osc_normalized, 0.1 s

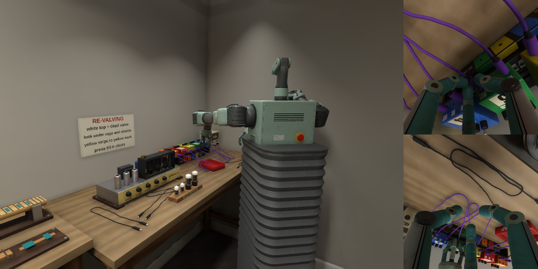R 528 12 126, 27 32 -91, -76 65 0, 33, tips 0 -24 147, 21 12 146, -21 12 147. L 681 295 87, 19 14 -97, -60 80 0, 9, tips 0 15 145, 8 -9 144, -5 -8 143. Base. Camera -1002 526 482, 98 -12 -17, -12 -99 1

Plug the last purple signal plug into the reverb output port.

[0.000, 0.000, 0.000, 0.000, 0.000, 0.000, 0.54, 0.000, 0.000, 0.000, 0.000, 0.000, 0.000, 0.000, 0.000, 0.000, -0.004, -0.007, 0.007, 0.000, 0.000, 0.000, 0.58, 0.000, 0.010, 0.003, 0.000, 0.000, 0.000, 0.000, -0.006, -0.002, 0.000, 0.000, 0.000]
